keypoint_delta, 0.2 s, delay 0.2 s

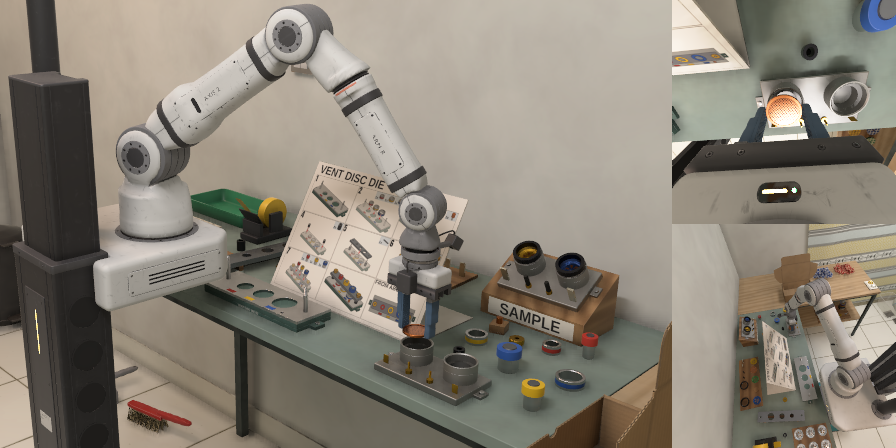R 157 661 1466, 0 100 1, 70 1 -71, 51. Base. Camera 740, 0 30 95, 100 -2 0

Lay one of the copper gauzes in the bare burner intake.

R502518497503500496495500503 B500500500
